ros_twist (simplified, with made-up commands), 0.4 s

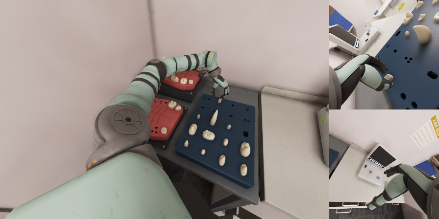R 430 -172 489, 0 0 -100, 100 0 0, 81, tips 13 -10 103, 18 89 104, 3 90 105. L 567 356 51, -1 0 -100, -41 91 0, 29, tips 13 -19 104, 20 -60 105, 5 -60 105. Base. Head 58 44. Camera 69 71 468, 33 62 -71, 85 -52 -6

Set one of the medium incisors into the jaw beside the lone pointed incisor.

right_twist: {linear: {x: 0.000, y: -0.001, z: 0.000}, angular: {x: 0.00, y: 0.00, z: 0.00}}
right_gripper: {position: 0.081}
right_thumb: {thumb_x: 0.000, thumb_y: 0.000, thumb_z: 0.000}
right_index: {index_x: 0.000, index_y: 0.000, index_z: 0.000}
right_middle: {middle_x: 0.000, middle_y: 0.000, middle_z: 0.000}
left_twist: {linear: {x: 0.044, y: -0.024, z: -0.070}, angular: {x: -0.01, y: 0.01, z: 0.19}}
left_gripper: {position: 0.029}
left_thumb: {thumb_x: 0.000, thumb_y: 0.000, thumb_z: 0.000}
left_index: {index_x: 0.000, index_y: 0.000, index_z: 0.000}
left_middle: {middle_x: 0.000, middle_y: 0.000, middle_z: 0.000}
cmd_vel: {linear: {x: 0.000, y: 0.000}, angular: {z: 0.000}}
head: {pan: 0.00, tilt: 0.00}
